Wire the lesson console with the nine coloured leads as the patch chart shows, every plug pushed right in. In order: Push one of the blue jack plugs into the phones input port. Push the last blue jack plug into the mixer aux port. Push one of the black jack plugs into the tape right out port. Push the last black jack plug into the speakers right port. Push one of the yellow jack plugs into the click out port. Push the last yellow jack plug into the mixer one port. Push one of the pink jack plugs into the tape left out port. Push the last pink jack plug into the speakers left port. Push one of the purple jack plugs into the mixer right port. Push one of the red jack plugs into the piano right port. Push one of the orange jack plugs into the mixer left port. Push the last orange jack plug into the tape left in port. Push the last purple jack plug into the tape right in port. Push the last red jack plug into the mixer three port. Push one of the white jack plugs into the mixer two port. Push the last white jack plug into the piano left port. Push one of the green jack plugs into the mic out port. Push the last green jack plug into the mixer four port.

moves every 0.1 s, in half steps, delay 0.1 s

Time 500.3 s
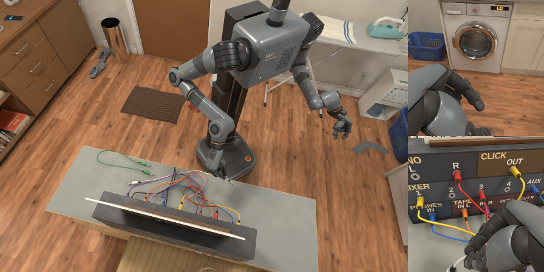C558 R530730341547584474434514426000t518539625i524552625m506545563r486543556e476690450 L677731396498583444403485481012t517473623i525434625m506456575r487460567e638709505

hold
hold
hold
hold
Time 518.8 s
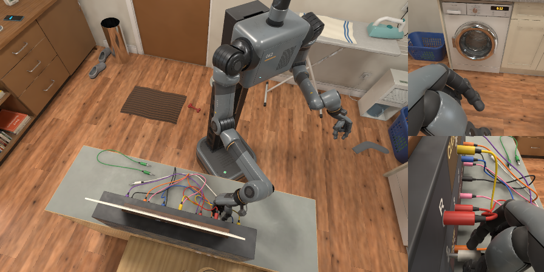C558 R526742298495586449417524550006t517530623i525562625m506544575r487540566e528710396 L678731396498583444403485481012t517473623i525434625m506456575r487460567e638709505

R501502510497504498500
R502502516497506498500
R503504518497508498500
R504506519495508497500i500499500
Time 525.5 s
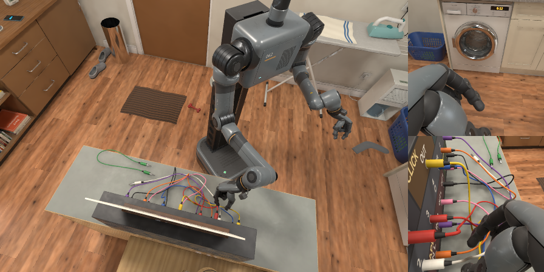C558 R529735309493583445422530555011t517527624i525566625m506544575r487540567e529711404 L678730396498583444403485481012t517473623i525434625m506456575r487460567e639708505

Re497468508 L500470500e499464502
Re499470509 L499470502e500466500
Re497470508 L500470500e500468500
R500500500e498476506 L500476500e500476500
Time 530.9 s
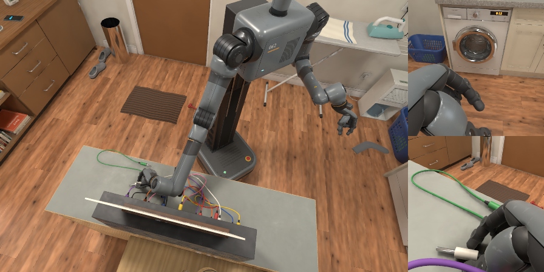C558 R431768341448583481487515598005t517531624i525561625m506544575r487540567e506696394 L678721396498583444403485481012t517473623i525434625m506456575r487460567e639699505

Rt500506500i500498500
Rt500506498i500495498r500500499
Rt500511497i499490497m500500498r500500497
Rt501515495i499486495m500500497
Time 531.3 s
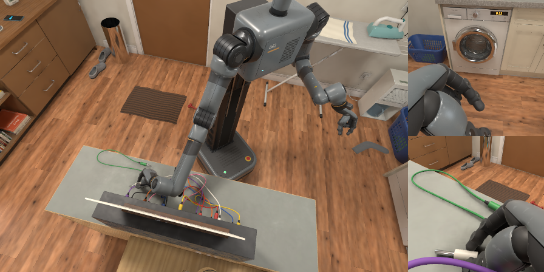C558 R431768341447583480487515598002t517533624i525559625m506544575r487540567e506696394 L678721396498583444403485481012t517473623i525434625m506456575r487460567e639699505

Rm500500497r500500497
Rt501514496m500500497r500500497
Rm500500497r500500497
Rm500500497r500500497
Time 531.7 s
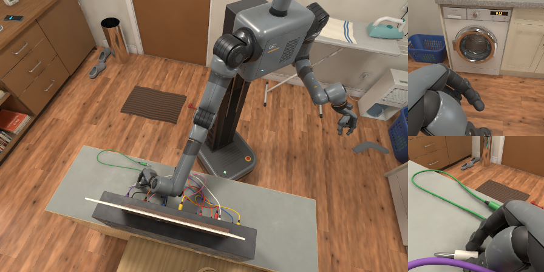C558 R431768341447583480487515598001t517533624i524557625m506544571r487540562e506696394 L678721396498583444403485481012t517473623i525434625m506456575r487460567e639699505

hold
Rt502516495i499486495m500500497r500500497
R499502502t502517494i499485494m500500497
Ri499484494m500500497r500501498
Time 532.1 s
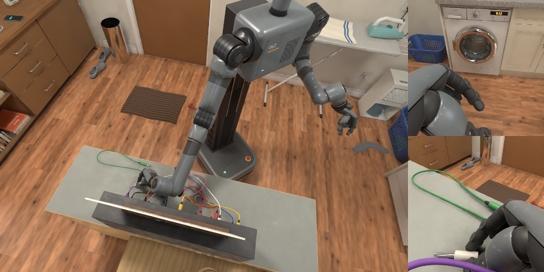C558 R431768341447583480487515598000t516534624i524557625m506544566r487540559e506696394 L678721396498583444403485481012t517473623i525434625m506456575r487460567e639699505

Rt502517495m500500497
R501500503m500501498r500501499
hold
R499500502
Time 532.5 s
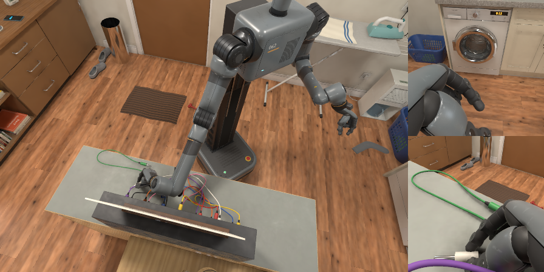C558 R431768341448583481487515598000t515534624i524557625m506545564r487541557e506696394 L677721396498583444403485481012t517473623i525434625m506456575r487460567e639699505

R499496502t504517494r500501499
R498488506
R501472510500498500500t504513496i499488495r500501499
R500456514500496500500t503509498i499492497
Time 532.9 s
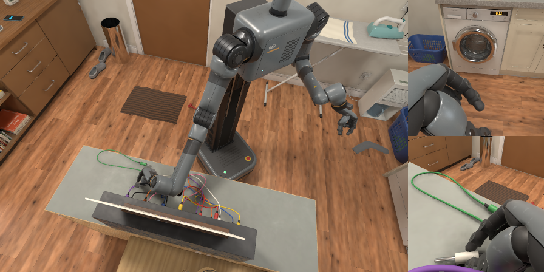C558 R431765343448583480486515598000t514535624i524557625m506545564r486543556e507697397 L677721396498583444403485481012t517473623i525434625m506456575r487460567e639699505

R503442525500492500500r500500501
R508434536500486500500i499490497m500500501
R514434545500480500500t503512497i499489496
R519436548500474500500t504513496i499487495m500499500
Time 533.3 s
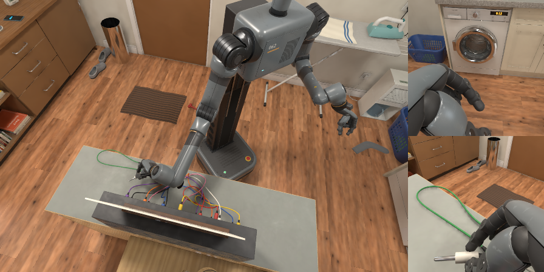C558 R432753348450583476478515596000t514535624i524558626m506545564r486543557e510701407 L677721396498583444403485481012t517473623i525434625m506456575r487460567e639699505

R527440546500470500500t504514496i499486495m500500499r500500499
R534446543502466501500t504516495i499485494
R540454538502464501500t504517494i499484493e517496596
R543458533500464500500e495486604
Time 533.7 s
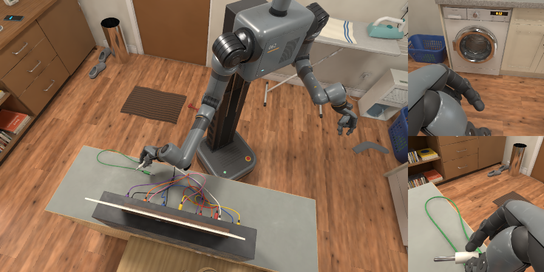C558 R440740358458583464453514587000t514535624i524557625m506545563r486543556e516704432 L678721396498583444403485481012t517473623i525434625m506456575r487460567e639698505

R546462528500462500500e481476607
R547466523500462500500e473468601
R550470518499462497500e467460593
R554472509499462497500e460454584
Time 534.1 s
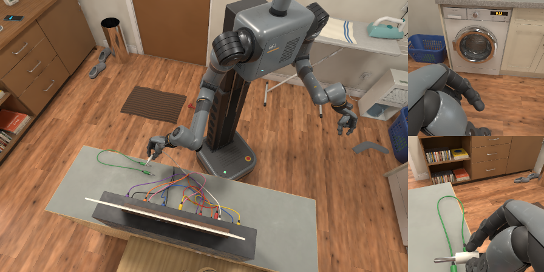C558 R451733364469583453431514571000t514535624i524557625m506545563r486543556e511697454 L677721396498583444403485481012t517473623i525434625m506456575r487460567e639699505

R558476499500462500500e452450571
R561480494500462500500e448448559
R562482492501462498500e462456547
R563484491501462498500e480464539
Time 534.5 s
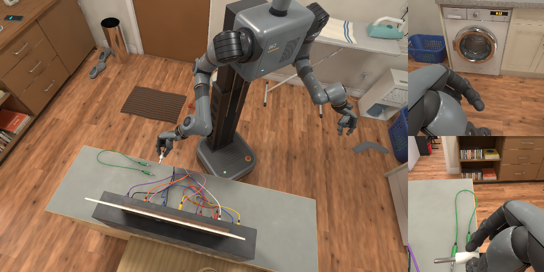C558 R463728364481583447416514552000t513535624i524557625m506545563r486543556e503689464 L677721396498583444403485481012t517473623i525434625m506456575r487460567e639698505

R564484486498462499500t505514496i499486495e488472530
R568482479498460499500t506516495i499485494e468468520
R576482470501460498500t505511497i499489496e446470503
R580484464501462498500t505513496i499487495e428472482
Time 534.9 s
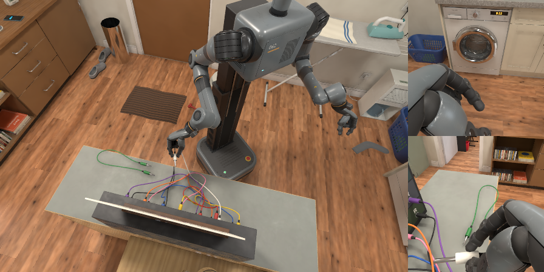C558 R478725361497583444404514526000t514535624i524557625m506545563r486543556e498682471 L678721396498583444403485481012t517473623i525434625m506456575r487460567e639699505

R583486456501462498500t505514496i499486495e444492469
R588488452501462498500t505516495i499484494e478516464
R593490448499466497500t504515496i499486495e496532455
R594490446498472499500t504510497i499490496e499538442
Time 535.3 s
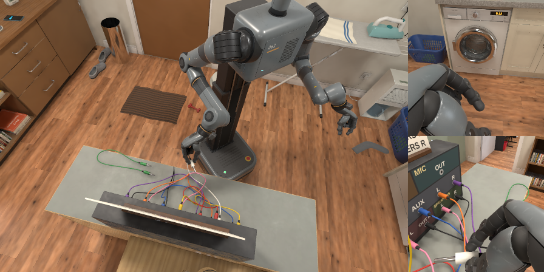C558 R500721350514583446401515496000t514535624i524557626m506545563r486543556e488683462 L677721396498583444403485481012t517473623i525434625m506456575r487460567e639699505

R592494445500482500500t504509498i499492497e509548427
R592498442501490498500m500500501r500500501e528556416
R594502439499498497500i499491497e546560406
R593504441498504499500e559556405
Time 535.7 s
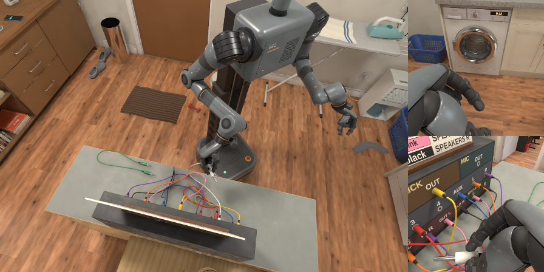C558 R518720340519583448402515487000t515535624i524558626m506545564r486543557e491691450 L677721396498583444403485481012t517473623i525434625m506456575r487460567e639698505

R582504450500506500500e557542418
R563502462501506498500e547526438
R534500481
R508500495
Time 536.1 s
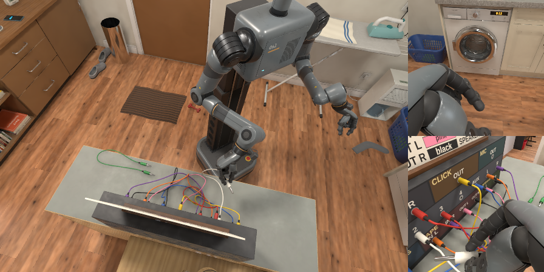C558 R534721330517583447401515491000t515535624i524558626m506545564r486543557e504701431 L678721396498583444403485481012t517473623i525434625m506456575r487460567e639698505

hold
hold
R500500500
hold
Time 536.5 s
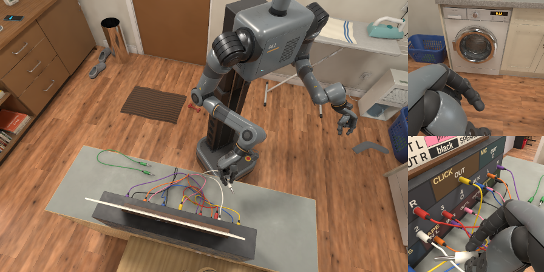C558 R534721330517583447402515491000t515535624i524558626m506545564r486543557e504701431 L677721396498583444403485481012t517473623i525434625m506456575r487460567e639698505

R505500496499504502500
R514502490499512502500
R525506480500524500500
R535508468500532500500
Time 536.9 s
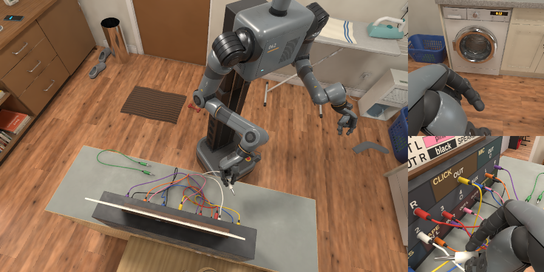C558 R536721328512583445401515501000t515535624i524558626m506545564r486543557e509703427 L677721396498583444403485481012t517473623i525434625m506456575r487460567e639698505

R543508463500538500500
R545508463500540500500
R539508461500538500500e573498431
R531510458500534500500e563490431
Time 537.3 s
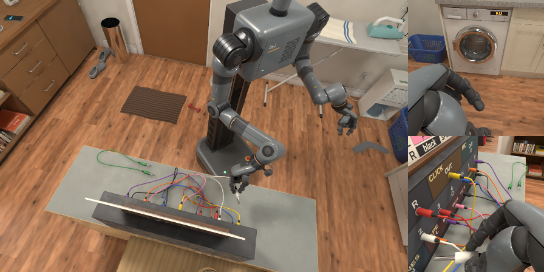C558 R545723319496583444405515528000t515535624i524558626m506545564r486543557e527704413 L678721396498583444403485481012t517473623i525434625m506456575r487460567e639699505

R522512455499532502500e554486438
R515514450497530501500t502509497m500499501r500500501
R511512453497524501500
R507508464498518499500t502510497
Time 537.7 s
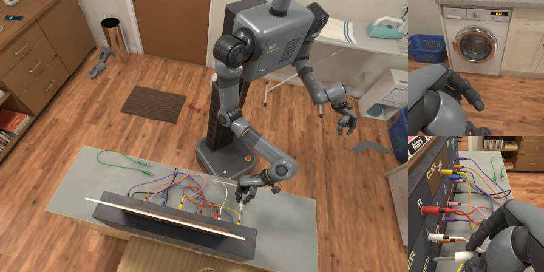C558 R548726309483582445414515549000t514535624i524558626m506544565r486543558e538700400 L678721396498583444403485481012t517473623i525434625m506456575r487460567e639699505

R502504478498512499500t503511497i499489496m500501499r500500499
Rt503509498i499490497
R498500499i499491497
hold
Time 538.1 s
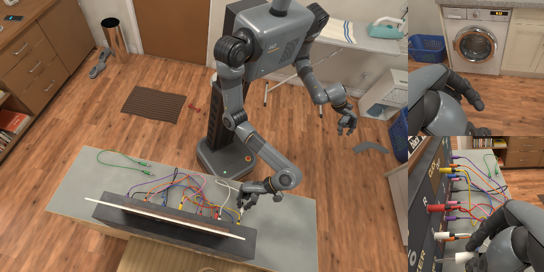C558 R548726306481582446417515553000t514535624i524557626m506545564r486543557e540699397 L677721396498583444403485481012t517473623i525434625m506456575r487460567e639699505

R500500500m500499501r500500501
R500500496
R498498492499502502500
R495498485497504501500
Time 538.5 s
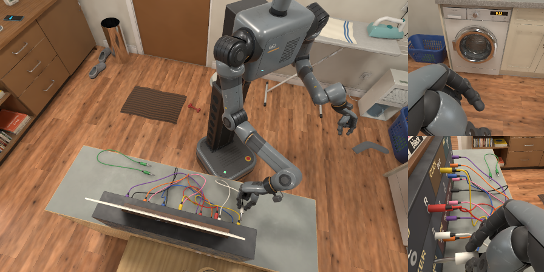C558 R548726305480582446417515553000t514535624i524557626m506544565r486543558e540698396 L678721396498583444403485481012t517473623i525434625m506456575r487460567e639699505

R494498480497506501500
R494498477497506501500
R495498478
R497500482
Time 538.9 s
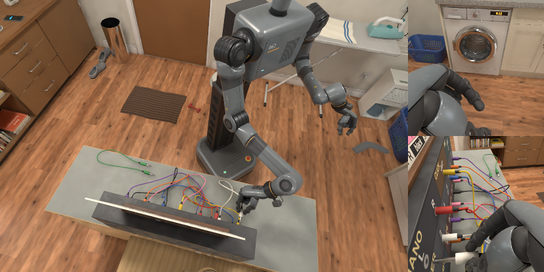C558 R546726300478581445419516556000t514535624i524557626m506544565r486543558e541697392 L677721396498583444403485481012t517473623i525434625m506456575r487460567e639699505

R497500486
hold
R499498497
hold
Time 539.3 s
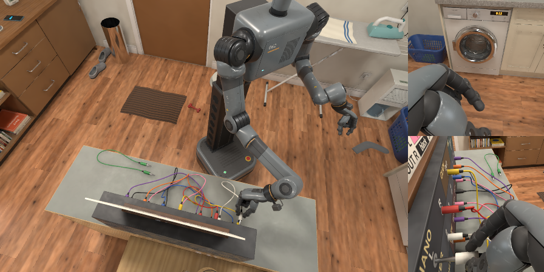C558 R546726299478581445419516556000t514535624i524557626m506544565r486543558e541696390 L677721396498583444403485481012t517473623i525434625m506456575r487460567e639699505

hold
hold
R499500494
R497502491
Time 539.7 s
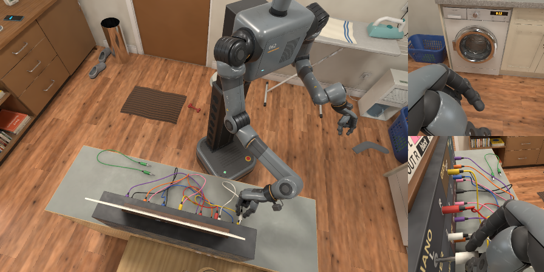C558 R546726298478581445419516556000t514535624i524558626m506544565r486543558e541696390 L677721396498583444403485481012t517473623i525434625m506456575r487460567e639699505

R496502488
R498502489
hold
R499500497t504509497i499490496
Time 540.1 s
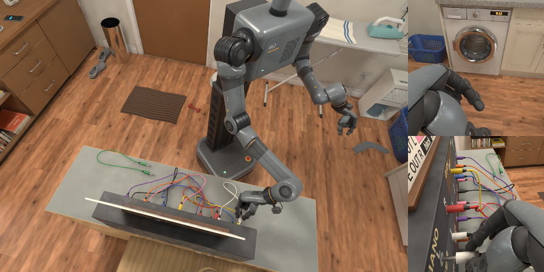C558 R545726296478581445419516556000t514535624i524558626m506544565r486543558e542695389 L677721396498583444403485481012t517473623i525434625m506456575r487460567e639699505

Rt504511497i499489496m500501499r500500499
Rt504512496i499487495
Rt505515495i499484494
R500500496t505521493i498479491
Rt505522492i498477490
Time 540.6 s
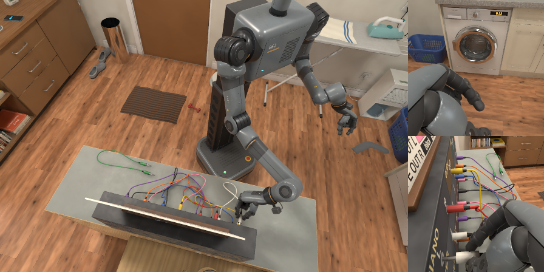C558 R545726296478581445419516556000t514536623i524558626m506545564r486543557e542695388 L677721396498583444403485481012t517473623i525434625m506456575r487460567e639699505

R500500493i498477489m500500499
R499500490t506521492r500500499
R500500486
R501500484
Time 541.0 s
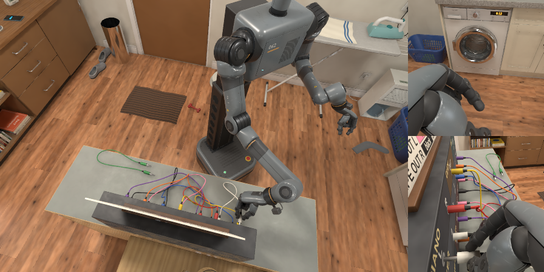C558 R545726296477581445419516557000t512537623i524557625m506545563r486543557e542694387 L677721396498583444403485481012t517473623i525434625m506456575r487460567e639699505

hold
hold
Rt509520493
R500504493
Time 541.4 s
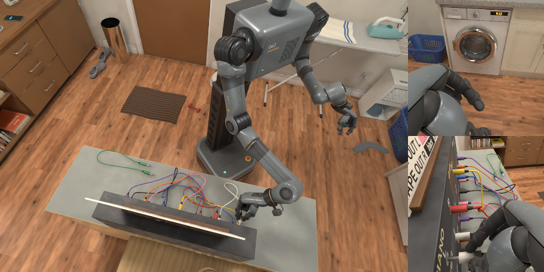C558 R545725295477581445419516557000t511538623i524556625m506545563r486543556e542694387 L677721396498583444403485481012t517473623i525434625m506456575r487460567e639699505

hold
Rt509519493i498479490
R498504492
Rt510518494i498480491
R497504493
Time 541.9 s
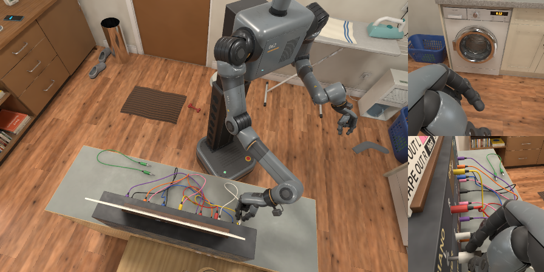C558 R545725294477581445419516557000t512538623i524556625m506545563r486543556e542694387 L677721397498583444403485481012t517473623i525434625m506456575r487460567e639699505

R497504493
hold
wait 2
Rt510516495i499482493
R499504497t510514495i499484493
